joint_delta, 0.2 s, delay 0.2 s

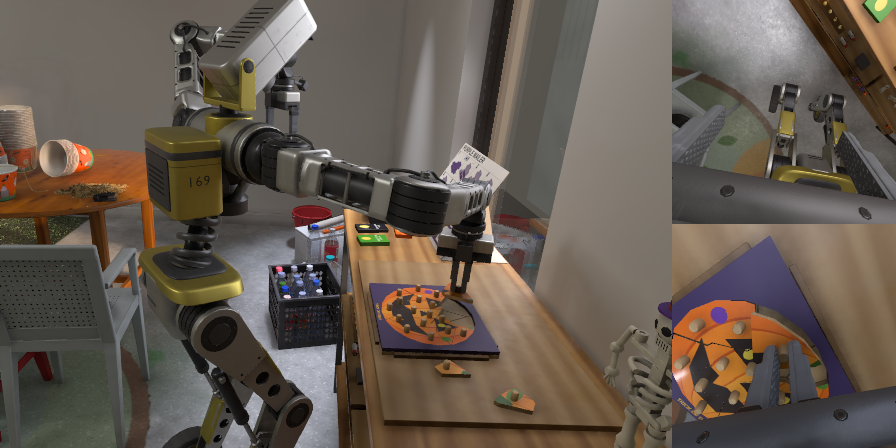R joints 88 83 -97 107 -93 81 -13, 373 -421 76, 0 0 -100, 59 -81 0, 11. L joints -16 135 48 126 -41 82 -122, 287 184 310, 0 0 -100, 0 -100 0, 110. Torso joints 381. Base. Camera -435 -988 549, 59 73 -34, 79 -61 6

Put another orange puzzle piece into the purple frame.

R477494489493489468503489 B500500500
